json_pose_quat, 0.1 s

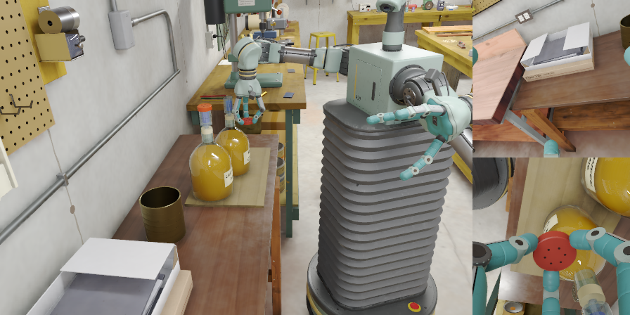R 493 -109 253, 4 -1 -100, 82 -57 4, 37, tips 0 -23 146, 25 14 146, -25 14 146. L 344 516 416, 97 -6 -25, -5 -100 7, 142, tips 0 82 147, 71 -41 147, -71 -41 147. Base. Camera 789 1138 740, -17 -88 -45, -97 22 -6
{"right": {"position": [0.493, -0.109, 0.253], "rotation": [0.014, 0.886, 0.463, 0.015], "gripper": 0.037, "thumb": [0.000, -0.023, 0.146], "index": [0.025, 0.014, 0.146], "middle": [-0.025, 0.014, 0.146]}, "left": {"position": [0.344, 0.516, 0.416], "rotation": [0.042, 0.789, 0.004, 0.613], "gripper": 0.142, "thumb": [0.000, 0.082, 0.147], "index": [0.071, -0.041, 0.147], "middle": [-0.071, -0.041, 0.147]}, "base": [0.000, 0.000, 0.000]}

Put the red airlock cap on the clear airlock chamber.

{"right": {"position": [0.505, -0.136, 0.314], "rotation": [0.014, 0.874, 0.486, 0.012], "gripper": 0.023, "thumb": [0.000, -0.011, 0.141], "index": [0.008, 0.005, 0.138], "middle": [-0.008, 0.005, 0.138]}, "left": {"rotation": [0.042, 0.789, 0.004, 0.612]}}
